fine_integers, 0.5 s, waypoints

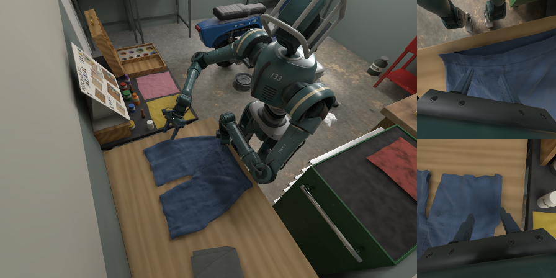R 539 -134 902, 51 21 -83, 37 -93 -1, 56. L 283 28 882, -1 3 -100, 39 92 2, 56. Base. Camera 673 569 1818, -29 -52 -80, -91 40 7
53856,-13430,90227,-28459,-5459,-8569,5557,28255,2820,88220,-6256,-30668,-393,5551,0,0,0

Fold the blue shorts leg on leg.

63311,-14713,87625,-29097,173,-10100,5557,26053,-5581,86667,-294,-31360,-1121,5551,-7,-1,0
